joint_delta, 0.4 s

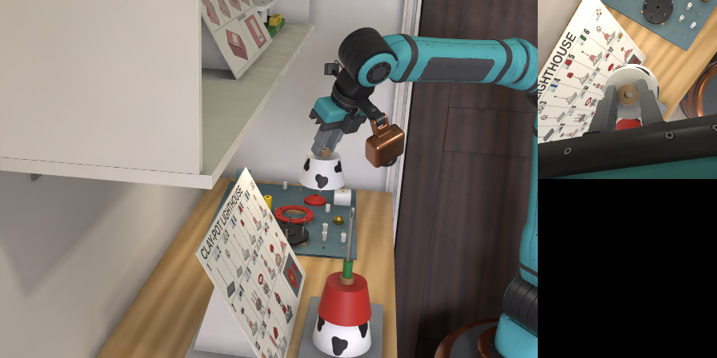R joints -62 3 81 -27 92 -99, 444 517 1129, 43 -16 -89, -34 -94 0, 25. Camera -151 1630 1557, 51 -78 -37, -83 -56 3

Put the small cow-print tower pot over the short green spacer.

R404546408494584564475
